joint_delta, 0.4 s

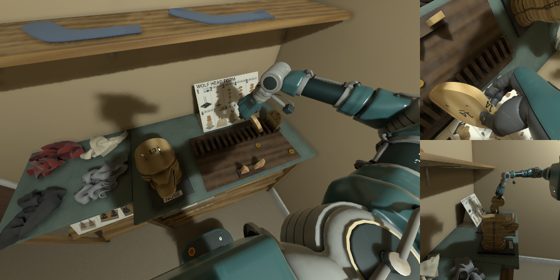R joints 94 79 -98 108 86 -66 -76, 505 -366 276, 43 -47 -77, -2 85 -53, 11, tips 15 33 124, 24 59 125, 6 58 125, -10 41 57, -22 41 52. Torso joints 806. Base. Head -20 53. Camera 122 -31 719, 56 -20 -80, -34 -94 0

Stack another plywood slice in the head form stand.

R547412499623348322678489t501517494i498491497m500492496r500500500l500500499 E500500
